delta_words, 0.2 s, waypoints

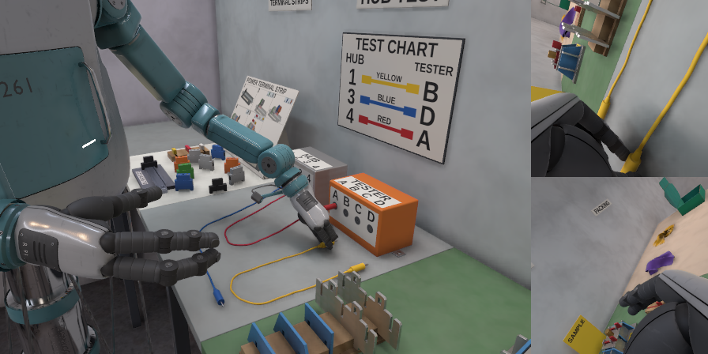R -93 190 353, 77 10 62, 62 10 -78, 96, tips 15 -12 123, 21 106 124, 4 106 125. L 133 496 798, 40 89 20, -45 -1 89, 8, tips 15 -29 125, 16 -61 126, 6 -43 74. Base. Camera 512, -1 38 92, 100 2 0

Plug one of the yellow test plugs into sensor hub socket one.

R right 0 L down 2 close 7t499495500i500506500m500500500 B500500500
